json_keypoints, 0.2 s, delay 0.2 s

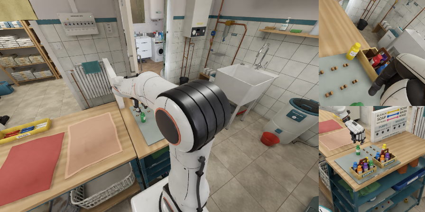R 588 -51 138, 0 -1 -100, 51 -86 1, 22, tips 21 36 176, 22 97 178, 9 62 105, -14 57 94, -31 56 85. Base. Camera 16 118 670, 67 -35 -65, -46 -89 0
{"arm": {"points": [587.9, -49.5, 258.0, 577.0, -32.5, 137.9, 598.4, -68.8, 138.2], "thumb": [21.0, 35.9, 176.3], "index": [21.9, 97.2, 178.2], "middle": [9.0, 61.5, 105.4], "ring": [-14.3, 56.8, 93.8], "little": [-30.5, 55.8, 84.6]}, "base": [0.0, 0.0, 0.000]}

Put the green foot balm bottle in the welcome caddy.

{"arm": {"points": [589.9, -42.3, 256.0, 578.8, -24.2, 136.0, 600.1, -60.5, 136.0], "thumb": [21.1, 35.6, 176.3], "index": [21.7, 96.6, 178.1], "middle": [8.9, 61.6, 105.6], "ring": [-14.3, 57.3, 93.6], "little": [-30.0, 55.5, 84.1]}}
